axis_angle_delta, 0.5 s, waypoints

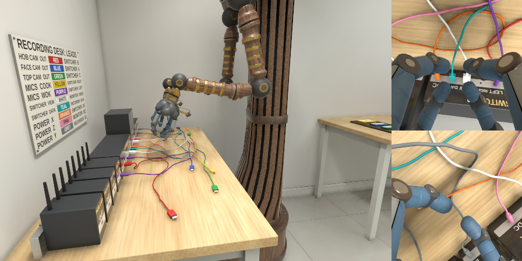R 536 12 91, 9 36 -93, 91 35 23, 24, tips 0 -22 163, 144 0 160, 0 22 163, -146 0 157. L 499 327 129, 42 0 -91, -79 50 -37, 33, tips 0 26 179, 26 0 179, 0 -26 178, -26 0 179. Base. Camera 222 1488 436, 7 -97 -25, -100 -6 -3

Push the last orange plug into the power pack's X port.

right position: 0.5 -5.0 -3.3; rotation: -0.50 0.32 -0.80 32.5; gripper: 2.4; thumb: 0.0 0.0 0.0; index: 0.3 0.0 -0.3; middle: 0.0 0.0 0.0; ring: 0.0 0.0 0.0
left position: 0.0 0.0 0.0; index: 0.0 0.0 0.0; middle: 0.0 0.0 0.0; ring: 0.0 0.0 0.0
base: 0.0 0.0 0.0
